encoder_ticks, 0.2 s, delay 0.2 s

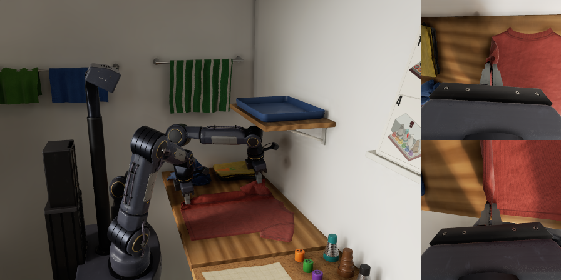R joints -38 18 12 115 -15 45 57, 308 62 47, 12 31 -94, 4 -95 -31, 3. L joints -32 53 -9 44 -30 88 24, 619 58 110, 21 26 -94, -1 -96 -27, 3. Torso joints 359. Base. Camera 69 -1418 729, 22 94 -27, 97 -23 -1
1614,2251,2185,3362,1882,2557,2697,3,1684,2652,1942,2549,1707,3044,2320,3,359,0,0,2048

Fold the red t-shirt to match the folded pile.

1641,2211,2178,3409,1914,2500,2708,3,1637,2702,1939,2515,1671,3054,2278,0,359,0,0,2048
